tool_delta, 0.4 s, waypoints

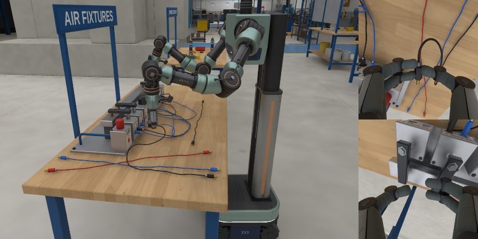R -193 403 1842, -32 92 24, 9 28 -96, 23, tips 0 -21 130, 12 19 131, -12 20 131. L -110 447 1065, -1 100 10, 14 10 -98, 5, tips 0 13 130, 12 -9 131, -12 -11 131. Base. Camera 584, 0 37 93, 100 1 0

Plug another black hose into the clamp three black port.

R500500500500500500500t500500500i500500500 L500500500500500500495t500481485i500516490m500518487 B488433547
